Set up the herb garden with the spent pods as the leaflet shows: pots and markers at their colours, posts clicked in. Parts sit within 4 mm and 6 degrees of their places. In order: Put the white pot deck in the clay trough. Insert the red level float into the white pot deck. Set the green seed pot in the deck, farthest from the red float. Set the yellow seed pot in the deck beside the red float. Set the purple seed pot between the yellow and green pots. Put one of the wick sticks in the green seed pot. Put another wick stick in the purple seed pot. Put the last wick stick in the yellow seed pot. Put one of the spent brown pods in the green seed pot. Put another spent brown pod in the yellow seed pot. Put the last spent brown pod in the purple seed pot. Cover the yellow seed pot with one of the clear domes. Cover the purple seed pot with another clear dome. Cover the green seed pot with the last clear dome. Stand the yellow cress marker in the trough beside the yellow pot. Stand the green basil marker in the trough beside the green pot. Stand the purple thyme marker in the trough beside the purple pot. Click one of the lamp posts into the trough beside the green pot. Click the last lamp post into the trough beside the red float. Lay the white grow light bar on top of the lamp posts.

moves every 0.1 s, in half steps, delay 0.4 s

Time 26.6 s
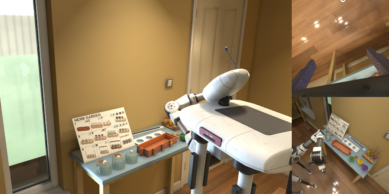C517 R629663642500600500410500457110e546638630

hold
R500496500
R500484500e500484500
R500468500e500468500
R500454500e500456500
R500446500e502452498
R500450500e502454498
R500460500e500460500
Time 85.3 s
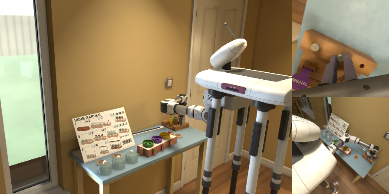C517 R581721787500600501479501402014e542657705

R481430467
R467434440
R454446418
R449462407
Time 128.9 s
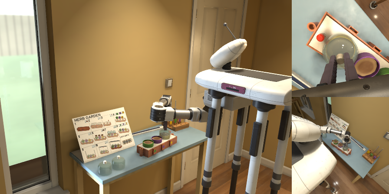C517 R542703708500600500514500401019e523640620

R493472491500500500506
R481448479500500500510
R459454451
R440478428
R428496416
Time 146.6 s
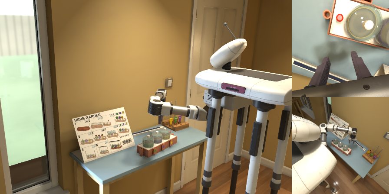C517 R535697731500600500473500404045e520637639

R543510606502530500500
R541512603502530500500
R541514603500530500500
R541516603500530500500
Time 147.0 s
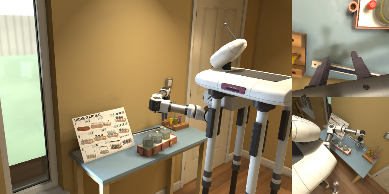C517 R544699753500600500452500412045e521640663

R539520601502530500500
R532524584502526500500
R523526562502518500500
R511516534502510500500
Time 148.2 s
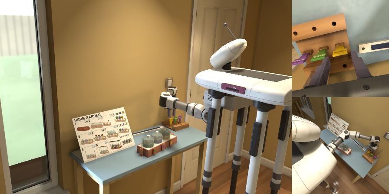C517 R559706792500600501422501437045e539645703

R500508500
R500502500
hold
R500498500500500500460
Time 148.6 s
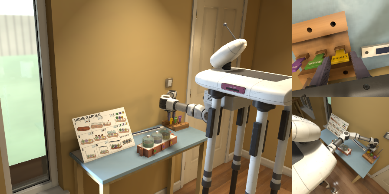C517 R559714792500600501422500437043e540649703

R500498500500500500460
R500500500500500500490
R500500500500500500490
R500500500500500500490
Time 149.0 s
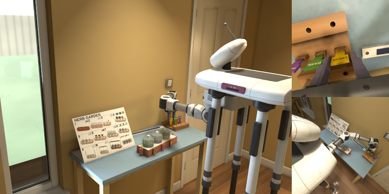C517 R559716792500600501422501437042e540650703

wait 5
R500476500
R503450496
R510440473500498500500
R518450446
R526464421500498500500
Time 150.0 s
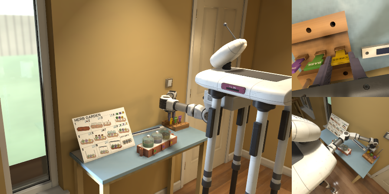C517 R559715792500600501422500437035e540650703

R533476404498496500500
R538486395
R538490393498496498500e464498428
R538492393
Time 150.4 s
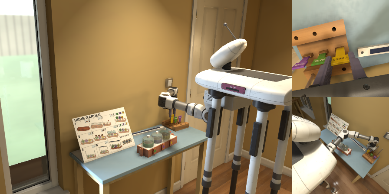C517 R561705786500600501423501437035e536644699

R538494393498496500500
R534494392498496500500
R531494389498496500500
R523494388498496498500
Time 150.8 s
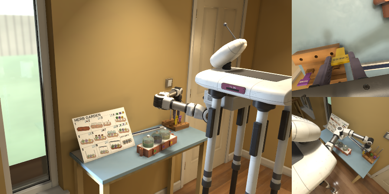C517 R568702768499600501424500435035e528641684

R513494387498494498500
R499494389498494500500
R482492392498494500500
R456492400498494500500
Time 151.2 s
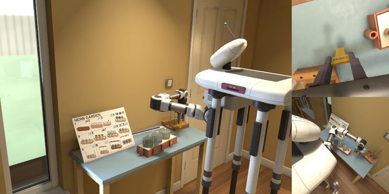C517 R575700742500600501426500433035e522639669

R434492411500492500500
R419496423500492500500e523512364
R415504433498494500500e528518381
R429518451498494500500
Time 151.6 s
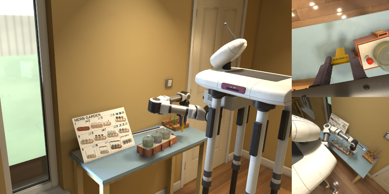C517 R575699719500600500429500430035e520638648

R450528466
R476522482
hold
R500502500
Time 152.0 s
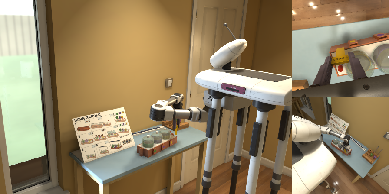C517 R560698702501600500432501426035e523640619

hold
R500502500
R500508500
R500516500
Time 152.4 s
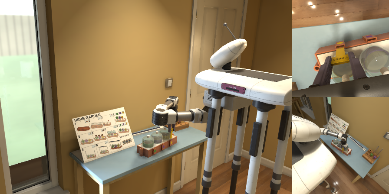C517 R553702698500600500434500425035e526643612

R500522500
R500524500
R500524500
R500522500
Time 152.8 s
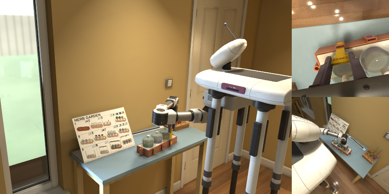C517 R553702698500600500434500425035e526643612

R500522500
R500522500
R500524500
R500522500
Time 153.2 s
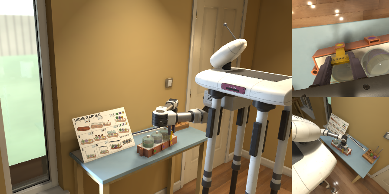C517 R553707698500600500434500425035e526645612

R500514500
R500504500
hold
hold
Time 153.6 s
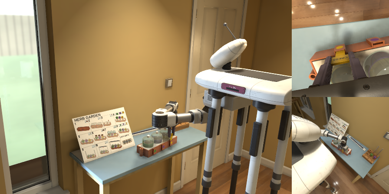C517 R553712698500600500434500425035e525648612

R500500500500500500511
hold
hold
hold
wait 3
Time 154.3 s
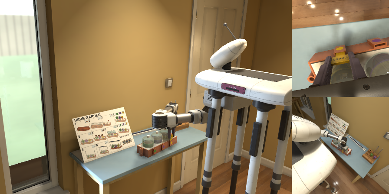C517 R553714698500600500434500425035e525648612

hold
hold
hold
hold
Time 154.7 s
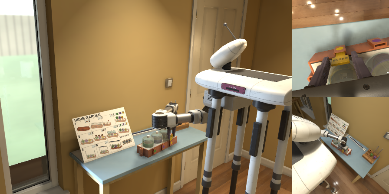C517 R553714698500600500434500425046e525648612

R500468500
R501436506
R504418527
R508420552500502500500
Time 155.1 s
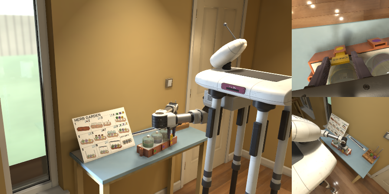C517 R553714698500600500434500425046e525648612

R510436578500504500500e474472591
R514458595500504500500
R516476606500504500500
R518488608500506500500
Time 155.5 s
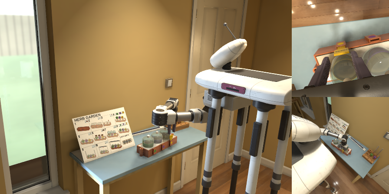C517 R554704700500600500434500425046e525643614

R518498610500506500500
R518504610502506500500
R516508610502504500500
R516510608502504500500
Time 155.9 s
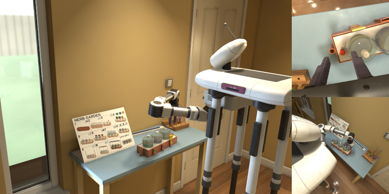C517 R556694716500600500432500427046e520637636

R516514608502506500500
R516516610502506500500
R516518610502504500500
R516518610502504500500
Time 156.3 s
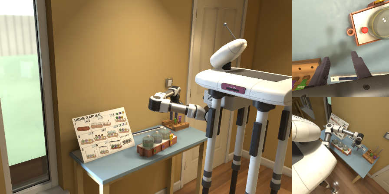C517 R560693741500600500429500430046e521637660

R516520608502506500500
R516522608
R516526606502504502500
R515530601502506502500
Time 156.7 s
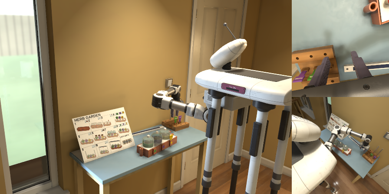C517 R564696764500600500426500432046e527639682

R512534583
R507536560502502500500
R501526531
hold
